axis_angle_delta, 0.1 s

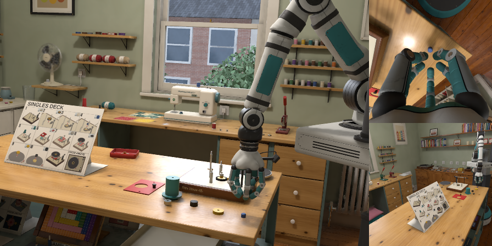R 286 283 83, 0 0 -100, -17 99 0, 27, tips 0 -22 147, 21 -7 146, 12 17 146, -13 18 146, -21 -6 147. Base. Camera -571 1287 538, 75 -64 -17, -64 -77 5

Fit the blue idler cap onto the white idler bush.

position: 0.0 0.0 -1.8; thumb: 0.0 0.0 0.0; index: 0.0 0.0 0.0; middle: 0.0 0.0 0.0; ring: 0.0 0.0 0.0; little: 0.1 0.0 0.0
base: 0.0 0.0 0.0
